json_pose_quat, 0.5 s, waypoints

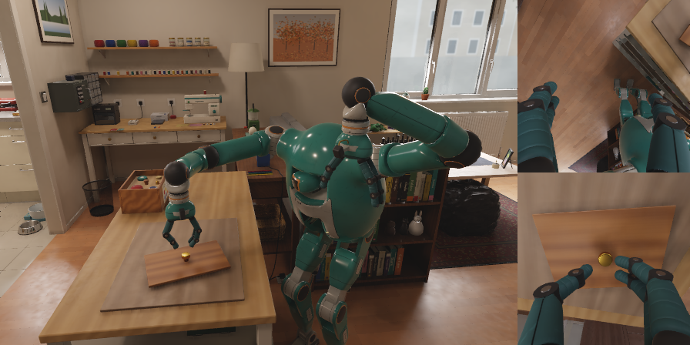R 632 -123 88, 0 1 -100, -92 40 0, 31, tips 0 -25 146, 12 24 147, -12 23 146. L 425 325 335, 0 0 -100, 0 -100 0, 126, tips 0 75 145, 12 -74 147, -12 -74 147. Base. Camera 1121 704 662, -67 -66 -34, -70 71 -1
{"right": {"position": [0.632, -0.123, 0.088], "rotation": [0.003, -0.549, 0.836, 0.003], "gripper": 0.031, "thumb": [0.000, -0.025, 0.146], "index": [0.012, 0.024, 0.147], "middle": [-0.012, 0.023, 0.146]}, "left": {"position": [0.425, 0.325, 0.335], "rotation": [0.001, 1.000, 0.000, 0.000], "gripper": 0.126, "thumb": [0.000, 0.075, 0.145], "index": [0.012, -0.074, 0.147], "middle": [-0.012, -0.074, 0.147]}, "base": [0.000, 0.000, 0.000]}

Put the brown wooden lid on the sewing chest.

{"right": {"position": [0.632, -0.122, 0.048], "rotation": [0.004, -0.550, 0.835, 0.003], "gripper": 0.038, "thumb": [0.000, -0.028, 0.146], "index": [0.012, 0.027, 0.147], "middle": [-0.012, 0.027, 0.146]}}
